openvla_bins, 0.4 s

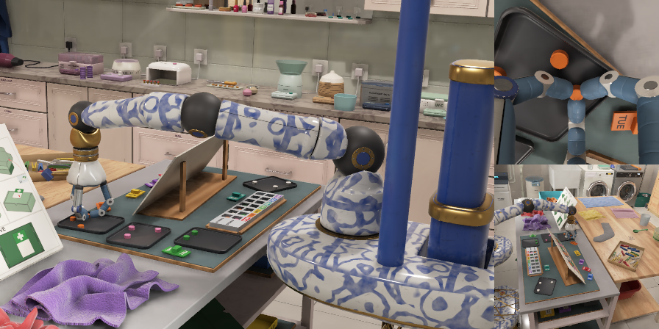R -386 131 1724, -3 97 26, 25 -24 94, 9, tips 0 -13 131, 11 7 131, -10 6 131. Base. Camera 608, 4 -96 -26

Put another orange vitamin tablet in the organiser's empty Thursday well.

148 112 108 127 117 127 0 128 128 128 128 128 128 128 128 128 128 128 128
